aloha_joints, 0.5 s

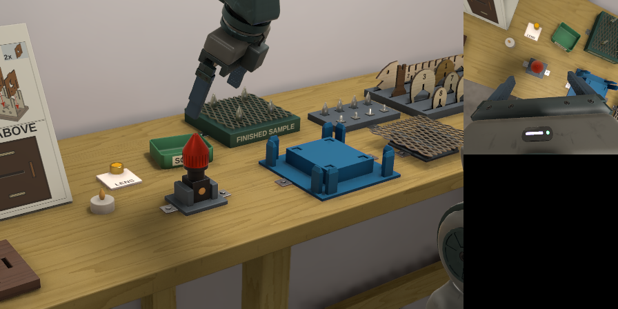R joints 0 1 14 114 0 39 165, 519 110 194, 42 10 -90, 46 -88 11, 110. Torso joints 441. Camera -432 680 576, 78 -49 -40, -53 -85 1
[0.004, 0.018, 0.242, 1.993, -0.006, 0.689, 2.874, 1.00, 0.441]

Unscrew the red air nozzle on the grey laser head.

[-0.012, 0.096, 0.246, 1.926, -0.044, 0.769, 2.922, 0.84, 0.441]
